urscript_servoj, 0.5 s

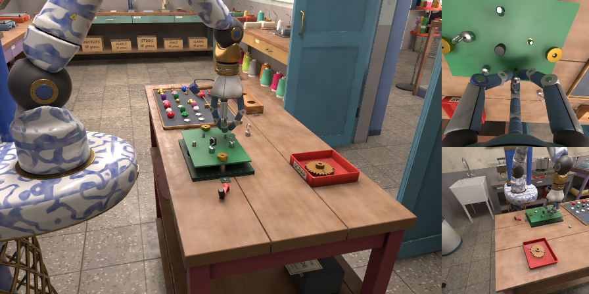R joints -16 27 0 109 0 44 -48, 478 123 928, -1 0 -100, 43 90 0, 11, tips 0 -13 145, 12 7 145, -12 7 145. Torso joints 544. Base. Camera 219 -740 1300, 25 87 -44, 96 -27 2
servoj([-0.2780, 0.4715, 0.0067, 1.9030, -0.0004, 0.7717, -0.8371])
rq_move(235)
set_thumb([0.000, -0.013, 0.145])
set_index([0.012, 0.007, 0.145])
set_middle([-0.012, 0.007, 0.145])
set_torso([0.544])
set_base([0.000, 0.000, 0.0000])

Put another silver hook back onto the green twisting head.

servoj([-0.2687, 0.4839, 0.0149, 1.9116, 0.0071, 0.7436, -0.8536])
rq_move(255)
set_thumb([0.000, 0.001, 0.138])
set_index([-0.006, -0.003, 0.133])
set_middle([0.007, -0.004, 0.132])
set_base([0.000, 0.000, 0.0002])
